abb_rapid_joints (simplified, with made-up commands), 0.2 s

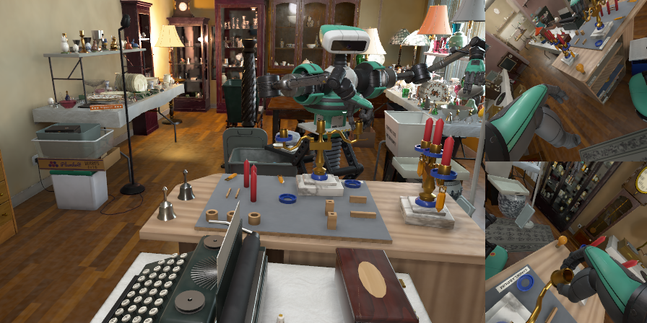R joints 101 72 -88 92 127 -77 -53, 459 -286 282, -3 8 -100, 29 95 7, 23, tips 15 26 124, 24 65 125, 6 64 125, -10 43 56, -22 42 51. L joints 104 80 -73 85 117 -95 -44, 423 414 372, -2 3 -100, -53 85 4, 76, tips 15 -1 124, 24 -92 125, 6 -93 125, -10 -40 66, -21 -39 59. Torso joints 348. Base. Camera 1483 -1335 609, -84 45 -32, 47 88 0
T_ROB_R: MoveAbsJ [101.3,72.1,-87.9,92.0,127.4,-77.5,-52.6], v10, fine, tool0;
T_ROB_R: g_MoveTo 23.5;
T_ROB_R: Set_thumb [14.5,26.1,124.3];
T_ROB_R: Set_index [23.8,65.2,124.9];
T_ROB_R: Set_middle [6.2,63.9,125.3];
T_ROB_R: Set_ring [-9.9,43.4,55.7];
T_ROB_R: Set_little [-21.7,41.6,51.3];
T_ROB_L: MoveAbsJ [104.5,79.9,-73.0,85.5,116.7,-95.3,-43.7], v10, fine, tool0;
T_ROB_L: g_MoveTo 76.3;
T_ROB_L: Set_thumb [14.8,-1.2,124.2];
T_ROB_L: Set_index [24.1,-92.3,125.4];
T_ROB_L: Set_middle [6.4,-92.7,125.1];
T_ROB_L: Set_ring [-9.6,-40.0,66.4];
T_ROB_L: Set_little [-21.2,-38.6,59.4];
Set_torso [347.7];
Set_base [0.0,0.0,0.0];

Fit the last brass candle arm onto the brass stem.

T_ROB_R: MoveAbsJ [100.9,72.3,-87.9,92.4,127.3,-77.1,-52.6], v20, fine, tool0;
T_ROB_R: g_MoveTo 8.4;
T_ROB_R: Set_thumb [16.6,51.5,116.2];
T_ROB_R: Set_index [21.7,52.0,120.4];
T_ROB_R: Set_middle [5.2,52.1,119.7];
T_ROB_R: Set_ring [-10.1,43.7,55.4];
T_ROB_R: Set_little [-21.0,40.7,52.2];
T_ROB_L: g_MoveTo 76.2;
T_ROB_L: Set_thumb [15.0,-1.5,124.2];
T_ROB_L: Set_index [24.2,-92.2,125.5];
T_ROB_L: Set_middle [6.4,-93.3,125.1];
T_ROB_L: Set_ring [-9.6,-39.9,65.7];
T_ROB_L: Set_little [-20.7,-38.6,58.9];
Set_base [-0.1,0.1,0.0];
